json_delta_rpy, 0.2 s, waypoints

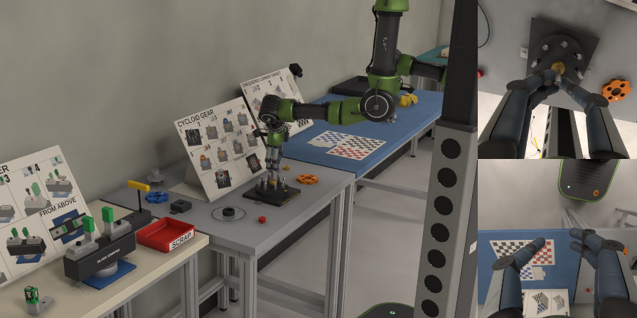R 294 -218 211, 0 0 -100, -27 96 0, 36, tips 0 -27 146, 12 26 146, -12 26 146. L 420 297 106, 3 3 -100, 35 -94 -2, 0, tips 0 9 145, 12 -9 147, -12 -3 145. Base. Camera -874 1771 856, 66 -66 -35, -71 -71 0

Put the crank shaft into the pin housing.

{"right": {"position": {"x": -0.2, "y": -0.3, "z": 0.0}, "rotation": {"roll": 0.0, "pitch": -0.3, "yaw": 0.1}, "thumb": {"thumb_x": 0.0, "thumb_y": -0.3, "thumb_z": -0.7}, "index": {"index_x": 0.0, "index_y": 0.2, "index_z": 0.1}, "middle": {"middle_x": 0.0, "middle_y": 0.2, "middle_z": 0.1}}, "left": {"position": {"x": 0.2, "y": 0.4, "z": -13.3}, "thumb": {"thumb_x": 0.0, "thumb_y": -4.3, "thumb_z": -2.0}, "index": {"index_x": 0.0, "index_y": 7.8, "index_z": -2.8}, "middle": {"middle_x": 0.0, "middle_y": 0.5, "middle_z": -0.3}}}
